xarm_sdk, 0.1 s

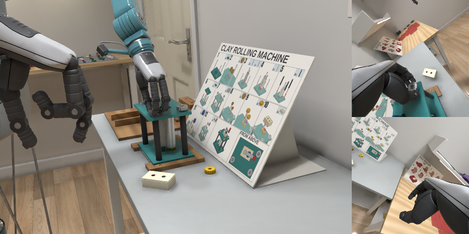R 448 -302 263, 0 0 -100, 97 26 0, 24, tips 15 19 125, 15 74 125, 6 43 74. L 430 181 151, 0 0 -100, -71 71 0, 20, tips 16 -30 124, 24 -65 125, 5 -65 125. Base. Camera 668 -664 393, -20 93 -29, 98 19 -8
right.set_servo_cartesian([448.2, -302.5, 262.5, 179.9, -0.2, 104.8])
right.set_gripper_position(217)
right.move_thumb(14.9, 19.4, 124.7)
right.move_index(15.4, 74.4, 125.3)
right.move_middle(6.1, 43.4, 74.1)
left.set_servo_cartesian([430.5, 181.3, 150.8, -179.8, -0.1, -134.9])
left.set_gripper_position(173)
left.move_thumb(16.0, -30.2, 123.5)
left.move_index(24.0, -64.9, 125.5)
left.move_middle(5.4, -64.6, 125.0)
base.move(0.0, 0.0, 0.0)

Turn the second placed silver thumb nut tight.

right.set_servo_cartesian([448.1, -302.5, 262.6, 179.9, -0.2, 104.8])
right.set_gripper_position(219)
right.move_thumb(15.0, 19.1, 124.7)
right.move_middle(6.5, 44.0, 74.2)
left.set_servo_cartesian([430.5, 181.3, 152.8, -179.9, -0.1, -134.9])
left.set_gripper_position(39)
left.move_thumb(16.0, -39.2, 121.6)
left.move_index(23.0, -58.9, 123.5)
left.move_middle(5.4, -59.6, 123.0)
base.move(0.0, 0.1, 0.0)
